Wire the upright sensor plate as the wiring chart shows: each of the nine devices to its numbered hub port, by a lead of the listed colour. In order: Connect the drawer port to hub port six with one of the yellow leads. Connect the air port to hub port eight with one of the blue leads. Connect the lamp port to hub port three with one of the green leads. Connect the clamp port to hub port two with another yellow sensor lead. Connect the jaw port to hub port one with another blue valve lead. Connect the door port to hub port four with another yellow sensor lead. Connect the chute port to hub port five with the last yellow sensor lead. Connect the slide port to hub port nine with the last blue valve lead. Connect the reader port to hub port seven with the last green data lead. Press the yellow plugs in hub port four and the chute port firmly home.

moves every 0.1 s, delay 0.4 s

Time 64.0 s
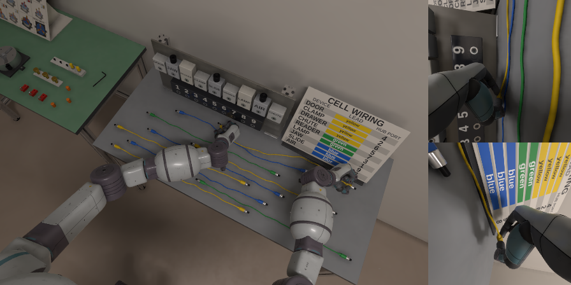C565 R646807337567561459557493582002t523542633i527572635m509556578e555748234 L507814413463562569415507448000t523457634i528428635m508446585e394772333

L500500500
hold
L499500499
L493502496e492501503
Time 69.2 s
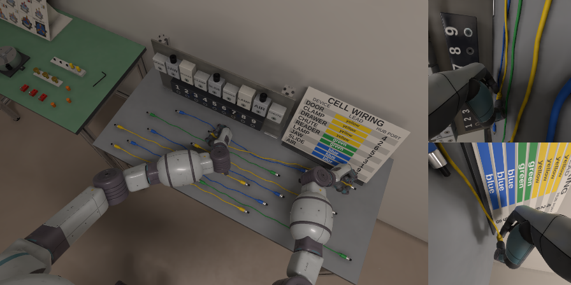C565 R646807337567561459557492582002t523542633i527572635m509556578e555748233 L494818407444562555432503427007t524461634i526423635m509445593e397776329

Lt500502500i501506500
Lt500499499i501504498
Lt501492496i502510495m500500497
Lt502486493i503514492m500501496
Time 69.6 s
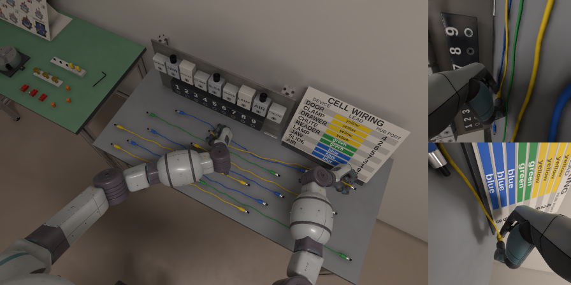C565 R646807337567561459557492582002t523542633i527572635m509556578e555748233 L494817407444562555432503427002t524457634i526424636m509445593e397776329

L500504499t502486494i503514493
L500499498500500501500t502487494m500500496
L501493497m500500496
L503486497m500500496e501493504
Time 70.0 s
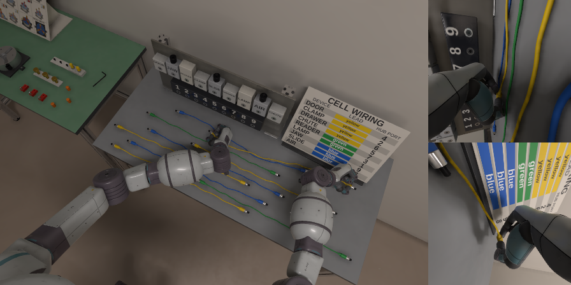C565 R646807337567561459557492582002t523542633i527572635m509556578e555748233 L494818407444562555432503427000t524456633i527426635m509446590e397776329

L505481496t501488494i501513494m500500496e502491505
L505480495t501492496i501509496m500500496
L505483495500500500500t501494497i501507497m500500496
L504487498m500500497
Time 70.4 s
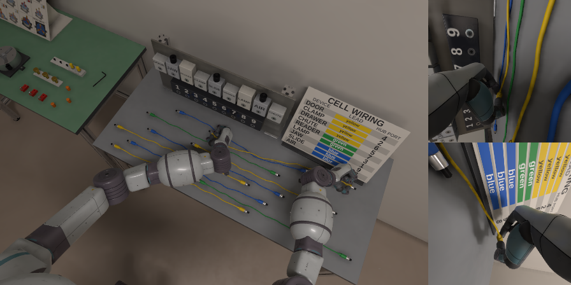C565 R646807337567561458557493582002t523542633i527572635m509556578e555748233 L495815406443561555432503427000t524456633i528427636m509446585e397775330

Lm500499497
hold
hold
R493492497 L497493495
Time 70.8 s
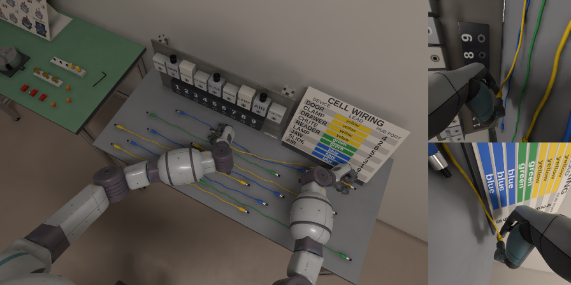C565 R646807337567561459557492582002t523542633i527572635m509556578e555748233 L497808405444561555432503427000t524457633i527427636m509446581e398773331

R485483495500498500500 L494486491500501500500
R478473492500493500500t501505498i501493496 L494484491500506500500
R472469490499488500500t501507497i502492495e519485457 L495489494500512501500t501492496i501508496m500499500
R469466490499484500500t501508497i502491495e519481453 L496492496500516501500t501491495i501509495
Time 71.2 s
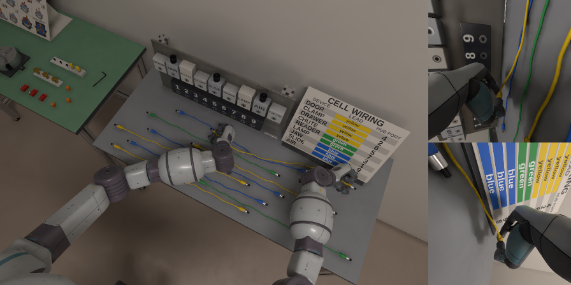C565 R646807337567561458557493582002t523542633i527572635m509556578e555748233 L497807405443561555432503427000t524457633i527427636m509445579e398772331

R467467492499482500500t501510496i502489494e516481454 L496493497499517500500t501492496i501508496
R467469495499482501500t502511495i502488493 L497493497499516500500t501491495i502509495
R466473498499482501500t502512495i503487493 L497494497499516500500t501489495i502510495
R465476502499482501500 L498494498499517500500t501488494i502512494
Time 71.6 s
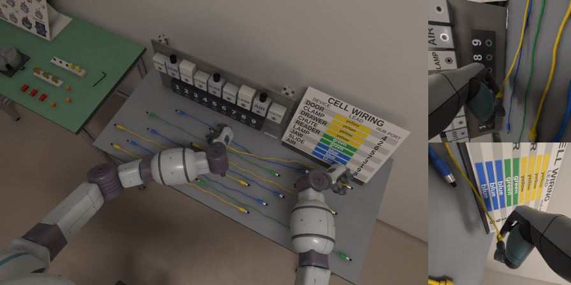C565 R634794334574560469543493590002t523542633i527572635m509556578e563742216 L495801401452561563422503438001t524457633i527427636m509444579e388773334

R465479504499482500500 L497494498499517500500t502487493i503513493e470493510
R464482508499482500500 L497494498499516500500t502486493e471491510
R464485510499482501500 L497494499499516500500e472490509
R465488513499481501500 L498494500499517500500i501514492
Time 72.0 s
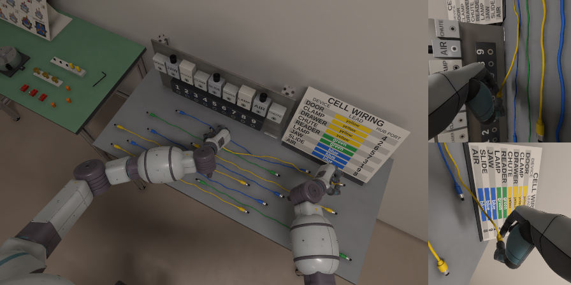C565 R620782333579560489518494598001t524542633i529571635m509556578e567736201 L495798400468561573409502458001t524457633i527427636m509444579e375772338

R466489515499481501500 L497494500499517500500
R465491517499481500500e502490497 L498494500499517500500
R465492517499481500500 L498494501499517500500
R465493517499481501500 L498493501499517500500
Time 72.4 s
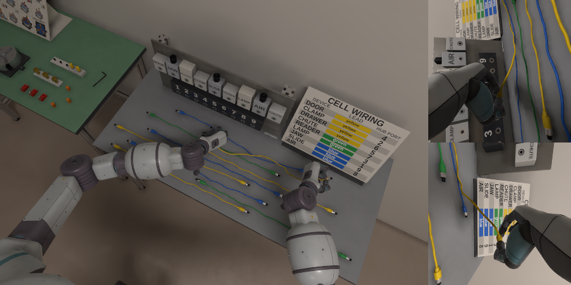C565 R607776337580560506496495600001t524542633i530571635m509556578e568733195 L494796399483561577402501478000t524456633i529427636m509444579e367769341

R466493517499481501500 L498493502499517500500
R465492518499481501500 L499494504499517500500
R464492518499481501500 L499495506499517501500
R464493518499481501500 L500497508499517501500
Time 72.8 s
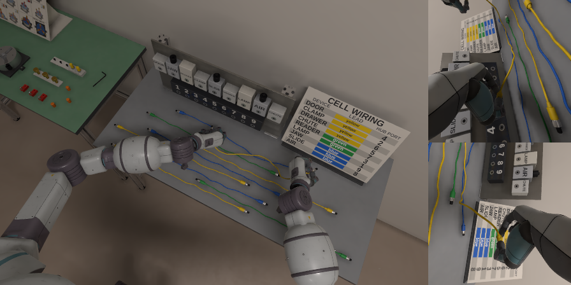C565 R593772345576559526469497595001t524542633i530571635m509556578e569729194 L494794399502561579400500502001t524457633i527427636m509444579e356764344

R464493518499481500500e501486513 L502499509498517500500
R463492519499481500500t503513494e501483515 L503502511498516500500
R461491520499482501500e500483518 L506504514499514500500e503467511
R461491520499482501500 L509510521e513477508
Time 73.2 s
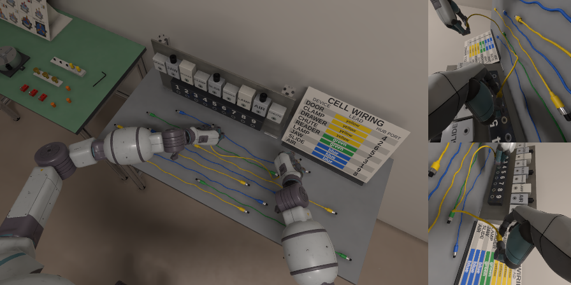C565 R576769354565560546443499582001t524542633i530571635m509556578e569725196 L495791401522562576404499529001t524456633i527427636m509444579e348753349

R463492519499483501500 L513513527499503499500
R467494517499486501500 L514515526
R473494515500489501500 L512511522500500500500
R478495511500491500500t502511495i499489493 L509508516
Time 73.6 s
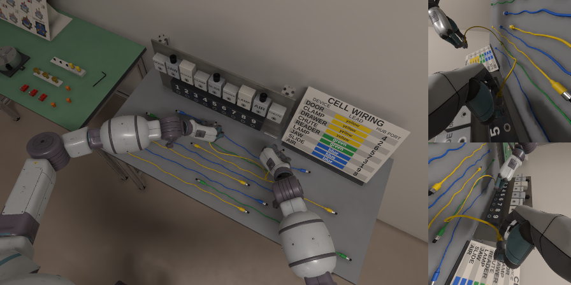C565 R559765362551561561424500564001t524542633i530571635m509556578e569718203 L498793406535562570411499546001t524456633i527427636m509444579e349742353

R484496507500494500500t502507497i498493495 L506505512
R491498504500496501500t502505498i499495497 L504502507t501490495i502510495
Lt501494497i501506497m500500499
hold
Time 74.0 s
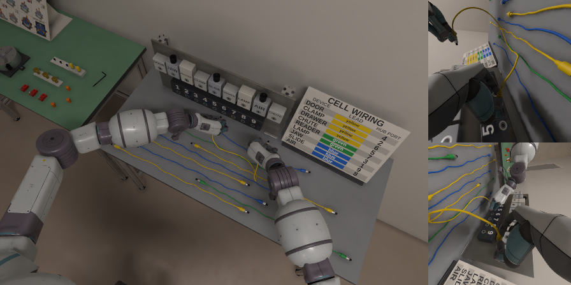C565 R548763369541561568414500552001t524542633i530571635m509556578e569717209 L503798415536563569411500546001t524456633i527427636m509444579e356741353

hold
hold
hold
hold
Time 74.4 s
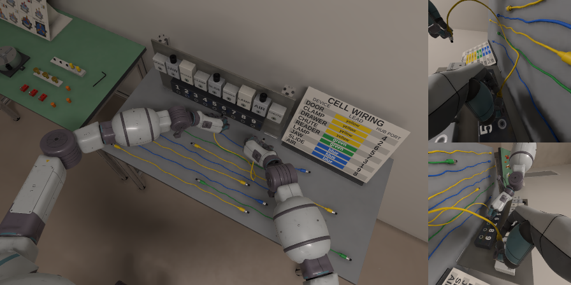C565 R545763370537562569412500547002t525542633i527571635m509556578e568718212 L504799417536563569411500546001t524457633i527427636m509444578e360741353

L502500502
L503501504
L504500504
L503500504
L502499504
L501500503
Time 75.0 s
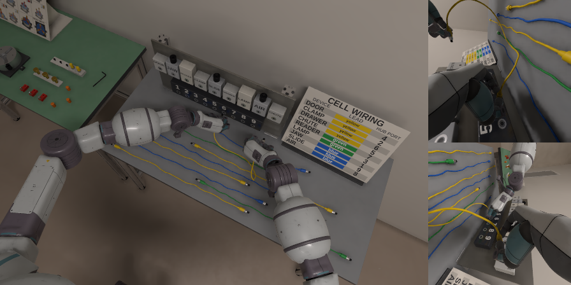C565 R545763370537562569412500548002t525542633i527571635m509556578e568718212 L505799418536562569411500546001t525457633i527427636m509444578e360741353

L502500502
L502500502
L501500502
L500501502
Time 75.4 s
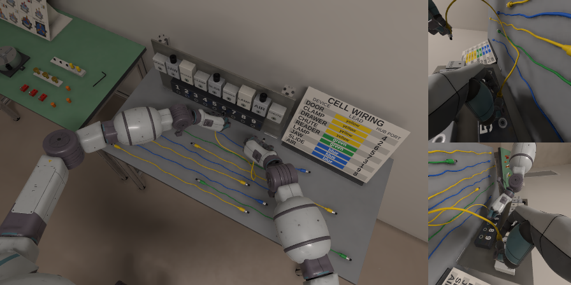C565 R545763370537562569412500548002t525542633i527571635m509556578e568718212 L506799420536563569411500546001t525457633i527427636m509444578e362741353

Rt500505498
hold
R500500500
hold
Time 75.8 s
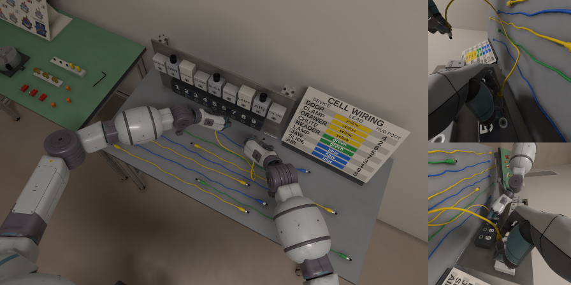C565 R545763370537562569412500547002t525542633i527571635m509556578e568718212 L506799420536562569411500546001t525457633i527427635m509444578e363741353

Lt500493497i501507497m500500501
L501500502t500492497
L501501503
L501501503t501491496i502508496
L501501503t501490495i502510495
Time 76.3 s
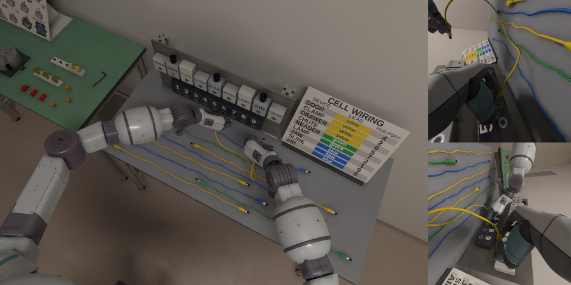C565 R545763370537562569412500548002t525542633i527571635m509556578e568718212 L506799420536562569411500546001t525457633i527427635m509444578e363741353

Lt501488494i502511494
L502501503t501486494i502513494
Lt502485493i503514493
Lt502483492i503516492
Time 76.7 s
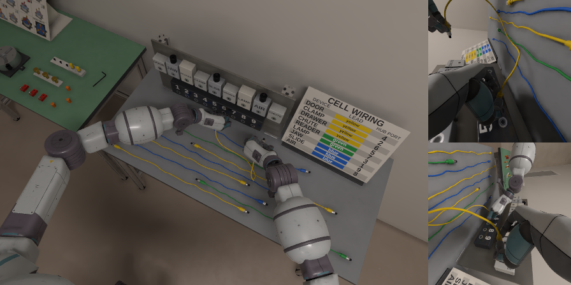C565 R545762370537562569412500548002t525542633i527571635m509556578e568718212 L506799421536562569411500546001t524457633i527427635m509444579e364741353

L501501503
L502502503
hold
L502502504
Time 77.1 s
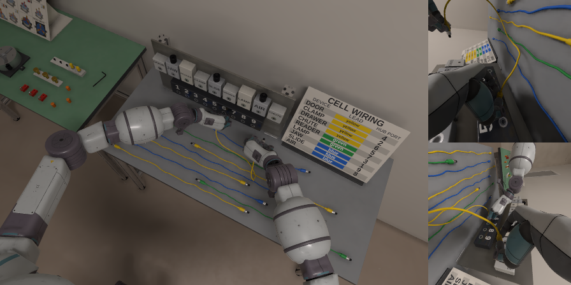C565 R545762370537562569412500547002t525542633i527571635m509556578e568718212 L507799421536562569411500546001t525457633i528427636m509444579e364742353

L502502505
L503502507
L504502508
Rt499505498 L505502509
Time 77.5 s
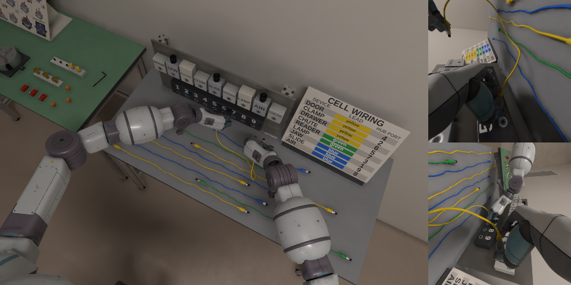C565 R544762370537562569412500548002t525542633i527571635m509556578e568718212 L507799421536562569411500546001t525457633i527427636m509444579e364742353

L505502509
L505502510
hold
L504503508
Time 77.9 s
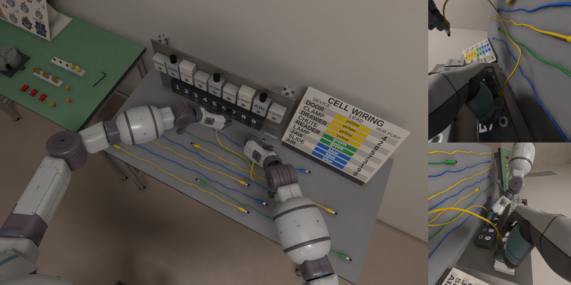C565 R544762370537562569412500548002t525542633i527571635m509556578e568718212 L507799422536563569411500546000t525457633i527427635m509444579e366742353

hold
hold
L503504506
hold
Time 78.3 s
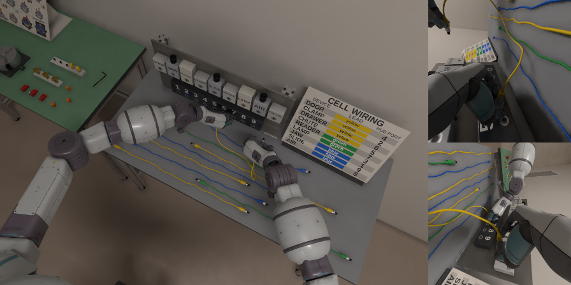C565 R544762369537561569412500548002t524542633i527571635m509556578e568718212 L508799423536563569411500546000t526457633i527428635m509444579e367742352

Lt500487494i502512494e504498501
Re500497502 L501502503t500496498i501504498
L500501500t500501500i500499500
L498503495
L495505489500501500500t500501500
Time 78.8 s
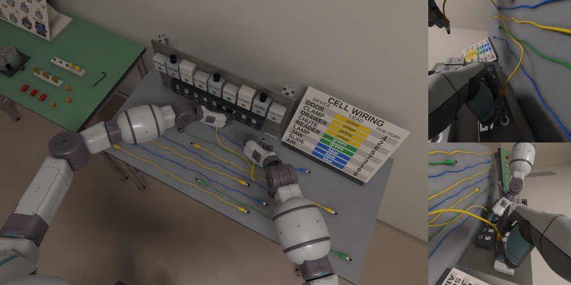C565 R544762369537561569412500548002t524542633i527571635m509556578e568718212 L508799424536563569411500546000t526457633i527428635m509444579e367742352

L494506485t501501500i500499500
L494505486501501499500t501502500i500498500
L496503491
hold
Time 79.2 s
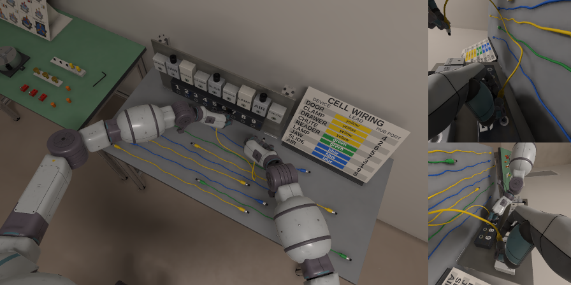C565 R545763370537562569412500547002t524542633i527571635m509556578e568717212 L507800422536562569412500547003t525458633i527426635m509444579e365741353

Lt499500500m500501504
L501500500m500502508
Lt498497500i500502500m500501513
Lt498499500i500505500
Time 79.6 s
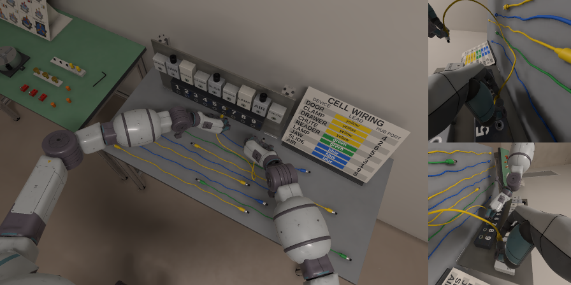C565 R544762370537562569412500547002t524542633i527571635m509556578e568717212 L505801418537561569412500547005t526460633i527424635m509444579e361742353

Lt499500500
L500498501i501505500m500500502
L500496501i500502500
L500496503t501495498i501504498m500500499
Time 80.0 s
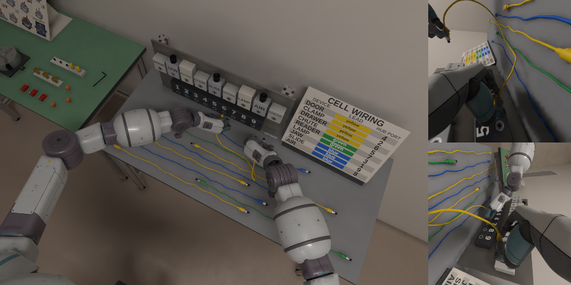C565 R545762370537562569412500547002t524542633i527571635m509556578e568717212 L505801418537562569412500547002t525459633i527426635m509446591e361742353

L502498505t501491496i501506496m500501496
L503499506t501487495i502509495
L503500507t501486495i502511494m500500496
L503500508t500485494i502513493m500500496
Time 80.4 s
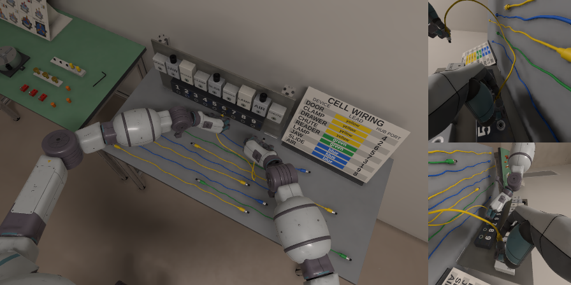C565 R545763370537562569412500548002t524542633i527571635m509556578e568717212 L505800418537562569412500547002t524460633i527430636m509446593e361742353

L504501509t500484493i502515492m500500496
Lt501484493m500500496
L503501507m500500496
Lm500500496
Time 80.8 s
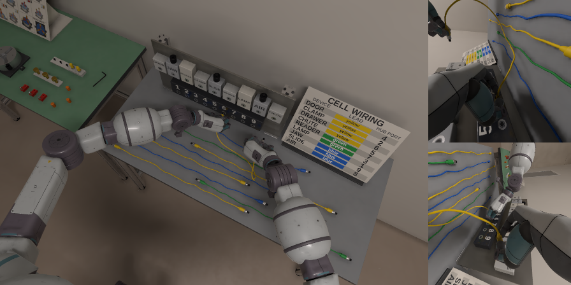C565 R544762370537562569412500547002t524542633i527571635m509556578e568717212 L506800419537562569412500547001t525459633i527429635m509446587e362741353

hold
Lm500499497
hold
L502499505
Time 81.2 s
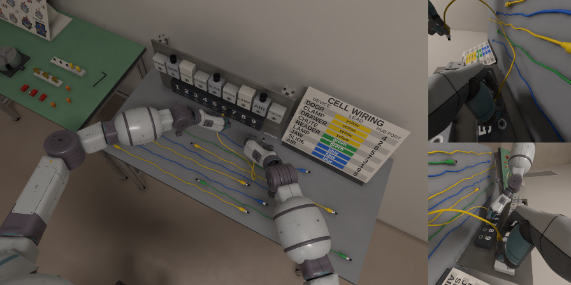C565 R544762370537562569412500547002t524542633i527571635m509556578e568717212 L506800420537562569412500547001t526459633i527429635m509446582e363742353

L500499501
L498498498
L498498497e496495502
hold
Lt501486493i503514492m500499499
